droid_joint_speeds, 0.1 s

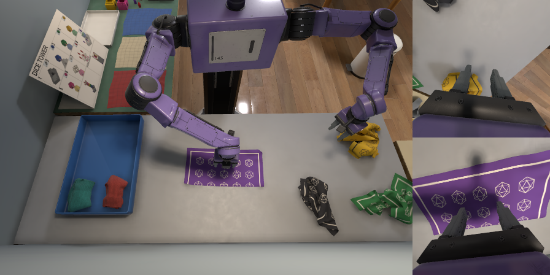R joints 99 19 55 94 -64 -68 96, 475 -58 834, 0 0 -100, 12 99 0, 68. L joints 126 91 46 117 56 99 -72, 408 415 932, 0 0 -100, -92 -38 0, 45. Torso joints 775. Base. Camera 766 -151 1757, -42 2 -91, 8 100 -1

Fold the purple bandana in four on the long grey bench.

[-0.22, -0.06, -0.01, -0.17, -0.17, 0.09, -0.03, 0.28, -0.01, -0.01, -0.02, 0.00, 0.01, -0.04, 0.02, 0.52, 0.010, 0.000, 0.000, 0.00]
